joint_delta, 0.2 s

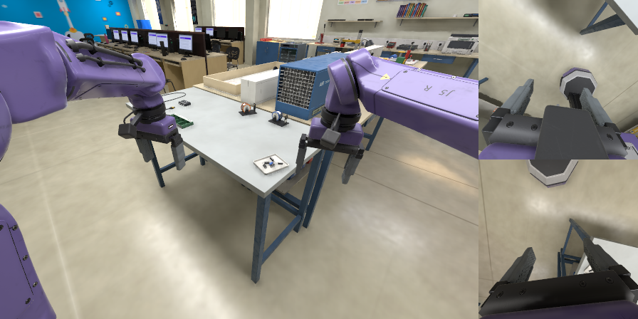R joints 136 7 58 64 104 113 -172, 531 -33 198, 0 0 -100, 0 100 0, 94. L joints 170 -1 -20 96 31 -89 5, 458 366 184, 0 0 -100, 0 -100 0, 94. Torso joints 606. Base. Camera 132 30 489, 76 28 -58, 34 -94 0

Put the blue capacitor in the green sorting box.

R500497500498500501501500 L502501498502499500498500 B515501563
